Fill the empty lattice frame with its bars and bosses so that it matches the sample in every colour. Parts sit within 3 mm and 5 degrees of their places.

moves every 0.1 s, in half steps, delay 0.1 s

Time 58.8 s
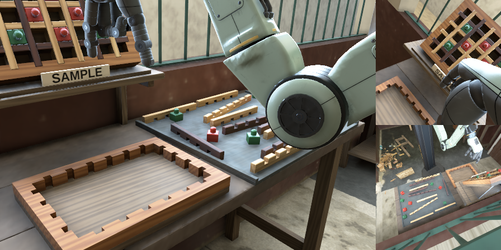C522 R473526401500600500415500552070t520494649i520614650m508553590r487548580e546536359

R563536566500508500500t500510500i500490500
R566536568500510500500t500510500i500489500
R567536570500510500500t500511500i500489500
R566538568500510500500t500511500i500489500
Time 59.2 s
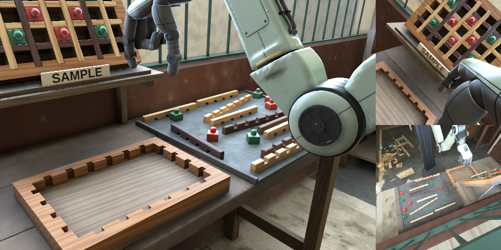C522 R487535416500600500419500558050t520507649i520600650m508553590r487548580e557541364

R565538570500510500500t500511500i500489500
R565538570501510498500t500510500i500489500
R567538570501510498500t500510500i500489500
R566536569500510500500t500510500i500490500
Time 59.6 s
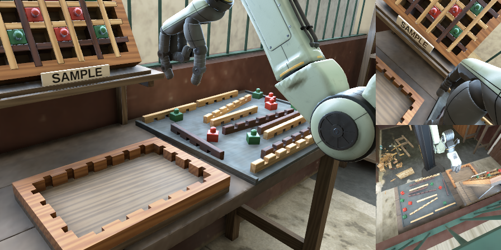C522 R502543432500600500423500564030t520520649i520587650m508553590r487548580e567545368

R566536569500510500500t500510500i500495500
R566538569501510498500t500510500i500496500
R566538569503510500500t500506499i501491498m500500499r500500498
R566536569502510501500t500499500i500498500m500500499r500500499
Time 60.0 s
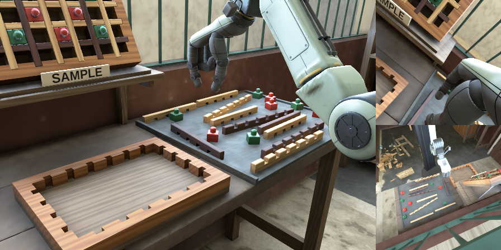C522 R517552448500600500428500570015t520531649i521579650m508552590r487548580e576546371

R566536569500510500500t500501500m500500501
R565536570501510498500t500505499i500497499m500500499
R565536570503510500500t501514497i502488497m500500496r500501497
R566536569503510500500t500501500i500502500m500500501r500500501
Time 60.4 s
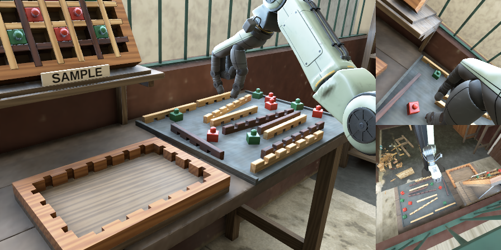C522 R532560464500600499434501575007t520536647i521573649m508552588r487548578e583546375

R566536569503510500500m500500502
R565536570502510501500t499493502
R565536570500510500500
R566536569501510498500
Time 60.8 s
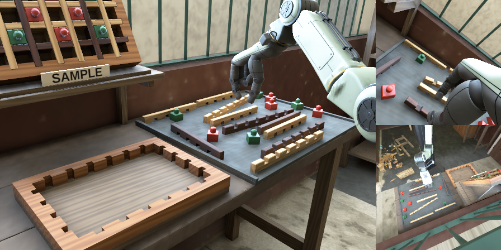C522 R547568479500600499440501580014t519533649i521579650m508553590r487548580e589542382

R563540566503510500500
R560544564503510500500
R548544549503506500500
R528538532503504500500
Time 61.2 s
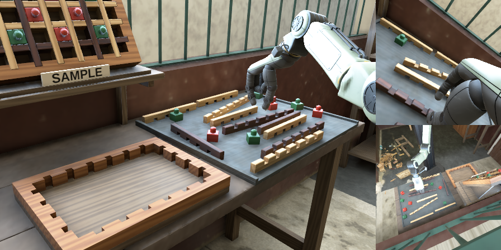C522 R560578493500600499445501583014t519532649i521579650m508553590r487548580e594538388

R512526514
hold
hold
hold
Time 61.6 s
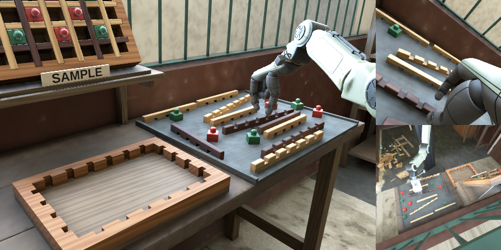C522 R561581495500600500445500584014t519532649i521579650m508553590r487548580e595538388

R500504500t500502500i499501501
R499520502t500506500i500498501
R499536502t500507500i500495500
R499534502t500506500i501493500
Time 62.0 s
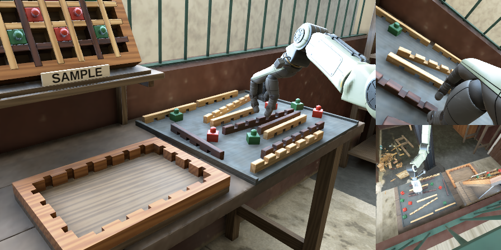C522 R561586495500600500445500584009t519537649i521578651m508552590r487548580e595538388

R500520500t500505500i501493500
R500508500t500505500i501494500
Rt500505500i501493500
Rt500501499i500497499
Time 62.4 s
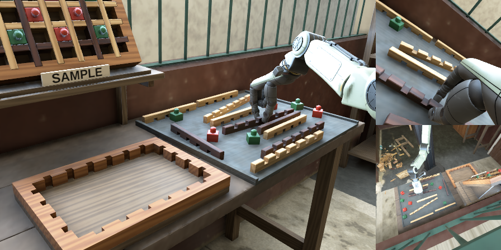C522 R561589495500600500445500584001t519541649i522571651m508553590r487548580e595538388

Rt501505498i501494498m500500499r500500499
Rt501509497i501491497m500499496r500500496
Ri501492497
Rm500500496r500500496
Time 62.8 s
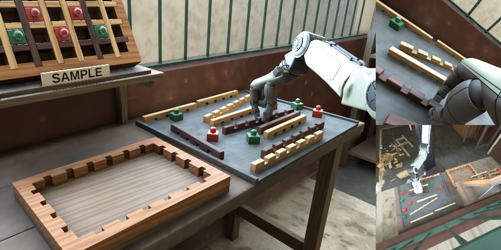C522 R561589495500600500446500584000t520542649i521570650m508552587r487548577e595538388

Rm500500496r500500497
R500496500m500500496r500500497
R500488500m500500496r500500497
R500464500m500500496r500501497
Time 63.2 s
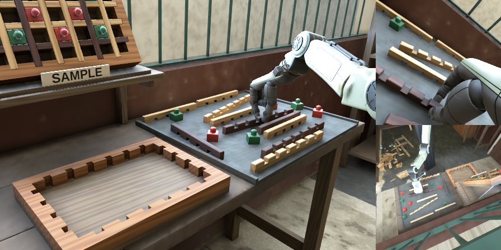C522 R561588495500600500446500584000t519542649i521570650m508552582r487548573e595538388

R495444496502500501500
R471440475503500502500m500500496r500501497
R444450452503498502500
R426470435503498502500
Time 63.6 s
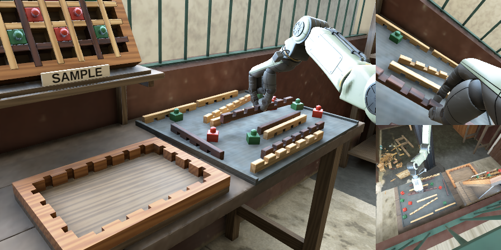C522 R555576490498600502445497584000t519542649i521570650m508552577r487549569e593541384

R420488431505498504500i501492498m500502498r500501498
R418498429505498504500
R418500429505498504500
R418502429505496504500r499502499
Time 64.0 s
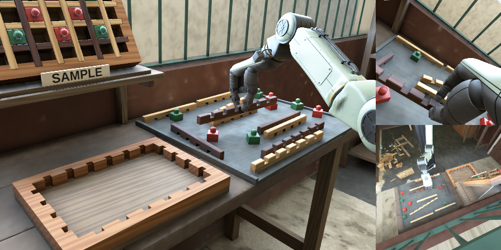C522 R537574474496600507445492583001t519542649i521570650m508554575r487550568e587549372

R418502429506496505500
R417500431506498505500
R420500431504498505500
R420500431504496505500
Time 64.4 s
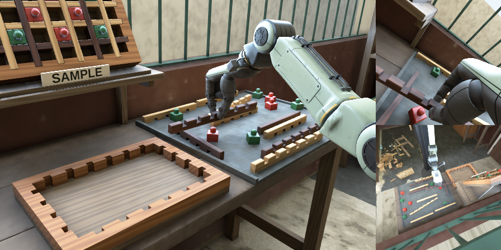C522 R518574459492599511443486581001t519542649i521570650m508554575r486552567e582554361

R420500431506496505500
R418500429506498505500
R418502429505498504500
R420500431504496505500
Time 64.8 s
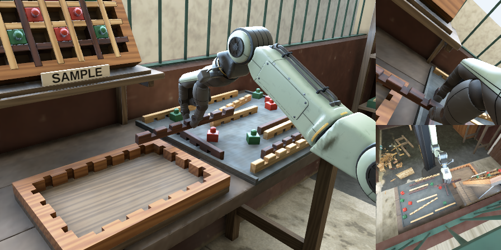C522 R500574443489598516442481579001t519542649i521570650m508554575r486552567e578557352

R420500431505496506500
R420500431506498505500
R420500431506498505500
R420500431505496506500
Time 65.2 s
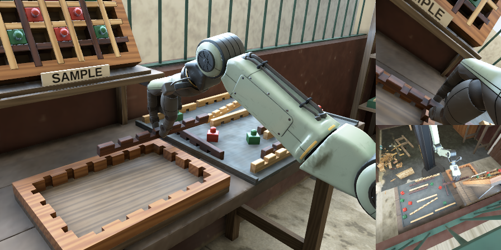C522 R482574428485597520442475577001t519542649i521570650m508554575r486552567e573557345

R420502431504496505500
R421504432505498504500
R428510437506498505500
R445518453
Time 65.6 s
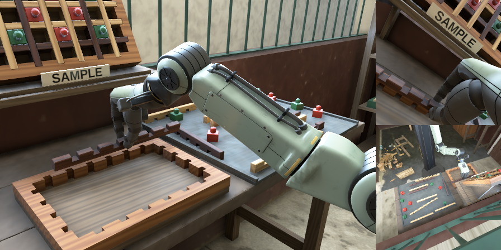C522 R464576413482595524441470575001t519542649i521570650m508554575r486552567e567556339

R466522472500498503500
R485514486500498503500
R497504498
hold
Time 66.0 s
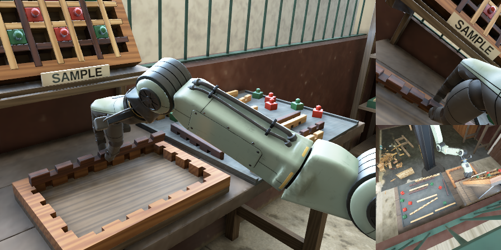C522 R459579409480595524441469574001t519542649i521570650m508554575r486552567e566556338

hold
R508510493
R511518489498500499500
R504514488
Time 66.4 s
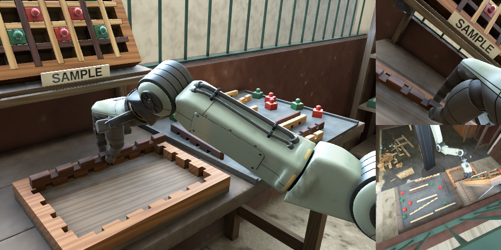C522 R461581408481595524441469574001t519542649i521570650m508554575r486552567e568557337

R497504490
R498504493497500500500
R502508497494500501500
R502506501486500492500
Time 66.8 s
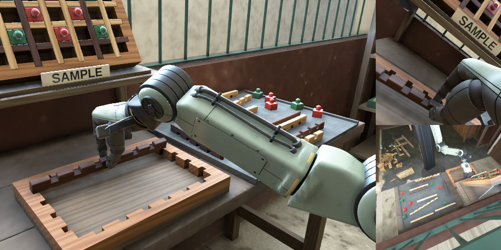C522 R461582407480596522441471575001t519542649i521570650m508554575r486552567e568557337

R498504506477500480500
R491506511474500475500
R491504511474498475500
R495498506484498485500
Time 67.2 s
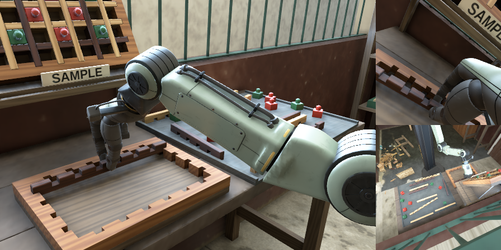C522 R460584407497600504438495578001t519542649i521571650m508554575r486552567e557550345

hold
hold
hold
R500508500t502509497i502490497m500500501r500499501
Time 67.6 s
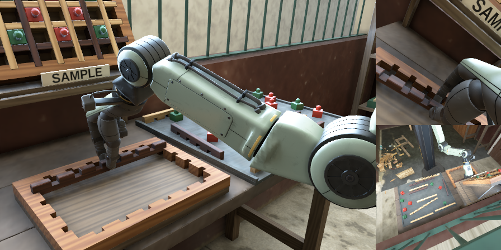C522 R460583408499600501437498578001t519542649i521571650m508554575r486552567e556549346

R501518498t502515495i502485494
R501520498t503516495i503483494
R500516500t502516495
hold
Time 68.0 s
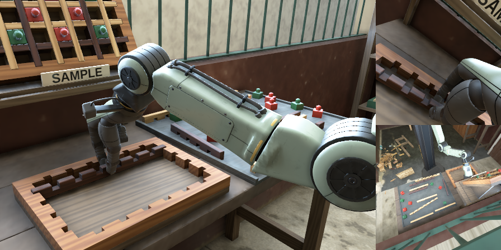C522 R460587407499600501437498578000t519543648i522570650m508554576r486551568e557550345

R500502500m500500499
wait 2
R500500500t501508498i501491498
R500498500t500499500i500499500m500500501
Ri500501500
hold
R500498500t500500499i500501500
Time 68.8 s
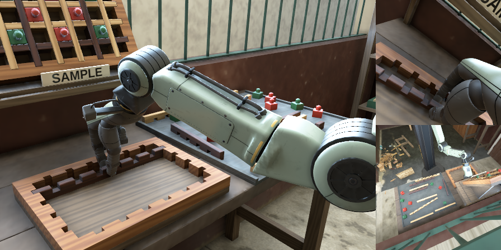C522 R460587407499600502437498578003t519541649i522572651m508554576r486551568e557550345

R502490501t500499500
R506470502t500495500i499505499r500500501
R515452504t501492500i499508499m500500502r500498505
R545454514m500497506r500499506
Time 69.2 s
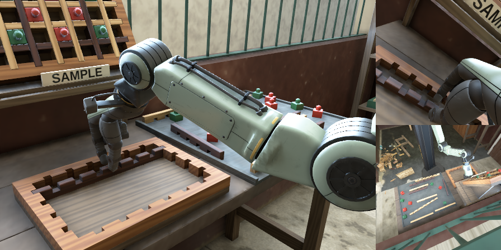C522 R462581408498600502437498578009t519537648i521576650m508554577r486551569e557549346

R577468524t500496500i499504500m500498510r501499506
R594484529498502499500m500500506r501499506
R598494530i500499500m500501505r500499505
R596500529i500499500r500499504
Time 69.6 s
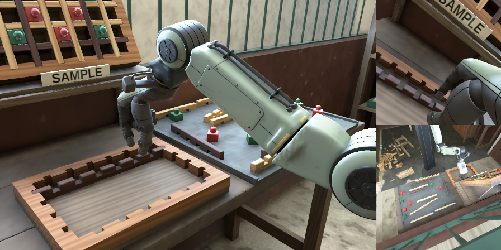C522 R481576414498600502438497578015t519533648i520581650m508553585r487549577e568555346

R598502530m500500503
R598502530m499500502
R598502530m499500502
R598502530
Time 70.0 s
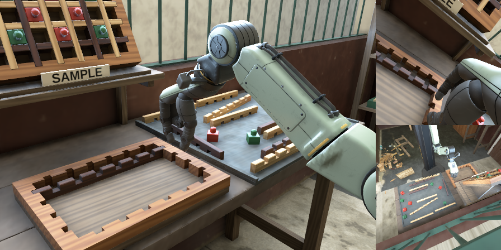C522 R503576421498600502438498578014t519533648i520580650m508553588r487548579e580559345

R597502532m500500501
R595500530498500496500
R595500530
R597500532
